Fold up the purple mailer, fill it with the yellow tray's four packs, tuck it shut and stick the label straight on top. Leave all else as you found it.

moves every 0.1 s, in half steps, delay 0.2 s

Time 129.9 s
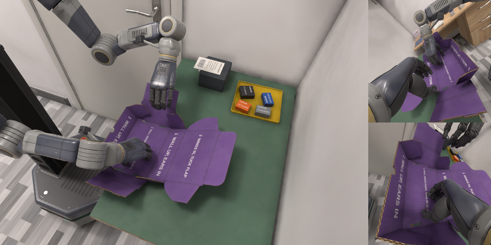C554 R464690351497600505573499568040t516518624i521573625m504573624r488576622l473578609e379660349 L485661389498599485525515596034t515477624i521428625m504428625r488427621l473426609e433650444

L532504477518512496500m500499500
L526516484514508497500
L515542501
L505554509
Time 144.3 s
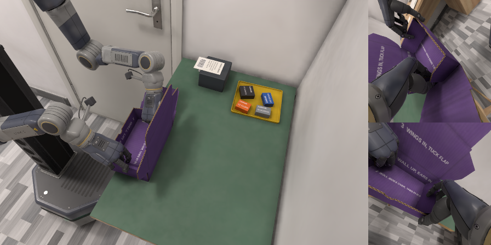C554 R454681343508600500594492467045t515496624i522573625m506540564r488579620l479537555e354664353 L482689385531595498533491594000t516462624i521449626m504451625r488455620l473452608e416659447

R500514500476504509500t501499500i496503500r501492501
R500514500476502509500i497498502r503493499
R499514498476502509500i500492502r504497497
R497518497476504511500i501492502r505504497
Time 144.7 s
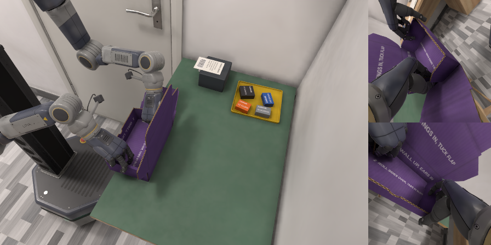C554 R453683344500599483594494467048t515495625i519578623m506540564r486573623l479537555e357664353 L482689385531595498533491594000t516462624i521449626m504451625r488455620l473452608e416659447

R496518495478502510500t501502500i501492502r505508497
R495518493478498510500t501503499i499492500r505509498
R496516491478496510500t502505499i497494498r506511499
R496514491478494510500t500500499i495500498m500500499r506512501
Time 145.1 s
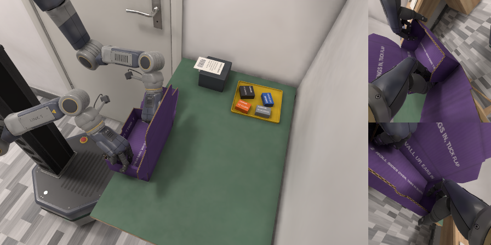C554 R453684343495594468594494466047t515495625i523573627m506540564r487573620l479537555e360664353 L482689385531595498533491594000t516462624i521449626m504451625r488455620l473452608e416659447

R496514489478492510500t499498501i494504498r506508502
R494512489480492510500t499497501i494506498m500500498r505503502
R494510489483494511500i494503498r506496502
R493510488486496509500i494501499r507491502 Lt498472486
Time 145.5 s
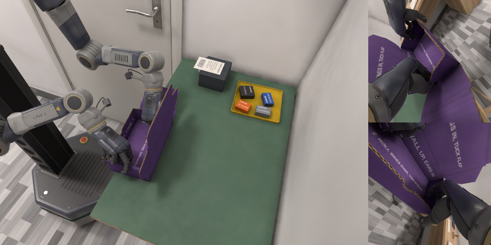C554 R453685341493588454595493471045t516496624i522574625m505540564r487581621l479537555e359664352 L482689385531595498533491594000t516462624i521449626m504451625r488455620l473452608e416659447

R496506489498502505500i494498501m500500501
R495504491511508500500i494492501r507492500
R495500493518510497500i495492501
R493500494520510497500i495492501r506492500
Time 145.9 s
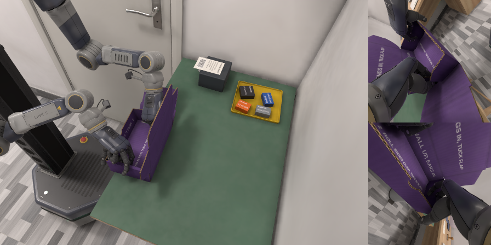C554 R453685341492586450596493473048t515495625i522576624m505540563r486581624l479537555e359664352 L482689385531595498533492594000t516462623i521449626m504451625r488455620l473452608e416659447

R493496494520508497500m500500501
R493494492519504495500i497495500r505492500
R493492488519502495500i499500499m501501502
R493492488518502496500i503508499m502501502r504493500
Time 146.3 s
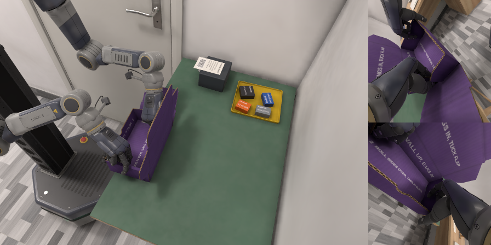C554 R453683342494594465594494467045t515495625i519570626m505540563r489578624l479537555e360664352 L482689385531595498533492594000t516462623i521449626m504451625r488455620l473452608e416660447

R494500489512502498500i506508499m502501502r503494500
R495510491506502498500i506507499r502494500
R495518491i506509499m500501500
R495522493503502501500i502508500m499500500r501496500
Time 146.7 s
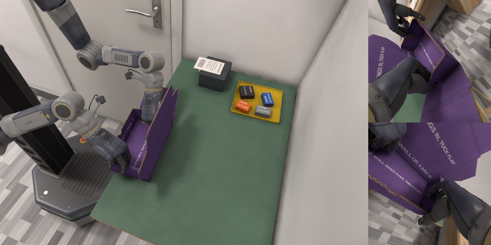C554 R453682341498597477594495467046t515495625i521572625m506541565r493572625l479537555e358664352 L482689385531595498533492594000t515462623i521449626m504451625r488454620l473452608e416660447

R493526494i497505502m498500499
R493532492505502502500i493494502m498499500
R493536492i493493502m498500500
R491538493505502507500i494490501 Lt498473487i498521490
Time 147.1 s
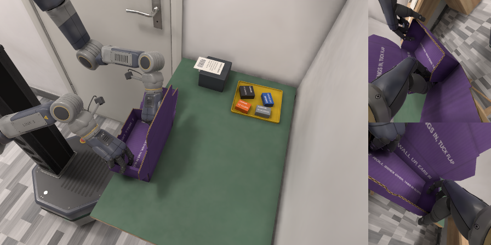C554 R453682341500597478594492467050t515495625i525581625m505540564r493570625l479537555e357664352 L482689385531595498533492594000t515462623i521449626m504451625r488454620l473452608e416659447

R490538491i494486499m500501502
Ri495486497m502501502 Li498522489r501505497
Rt500501499i495491497m504502503
Ri495494498m503502504 Li498521490
